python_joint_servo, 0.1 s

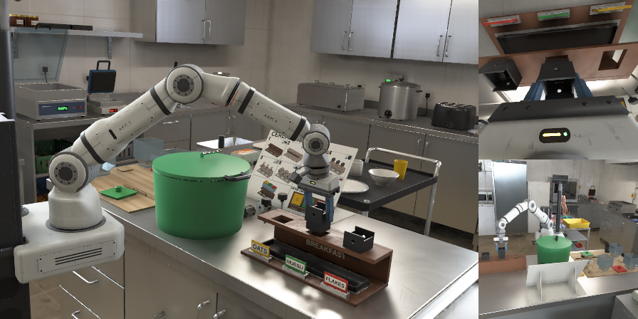R joints 42 45 70 11 57 -56, 599 -437 168, 21 3 -98, -14 99 0, 57. Torso joints 589. Base. Camera -387 -1312 641, 60 76 -25, 79 -61 5
arm.servo_j([0.734, 0.793, 1.226, 0.197, 0.989, -0.971])
arm.gripper.move(0.057)
torso.move(0.589)
base.move(0.000, 0.000, 0.000)

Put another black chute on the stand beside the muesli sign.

arm.servo_j([0.733, 0.801, 1.231, 0.200, 0.978, -0.982])
arm.gripper.move(0.047)
